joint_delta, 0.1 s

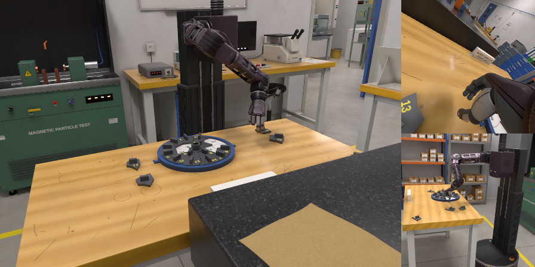R joints 88 22 -127 100 50 -81 140, 503 -126 69, 2 -2 -100, 69 -72 3, 25, tips 12 20 104, 20 58 106, 6 58 105, -8 34 56, -18 32 50. Torso joints 700. Base. Camera 1317 -934 497, -78 50 -36, 55 83 -3

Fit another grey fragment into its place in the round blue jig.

R514381489425595507525501t500500500i500500500m500500500r500500500l500500500 T495 B500500500
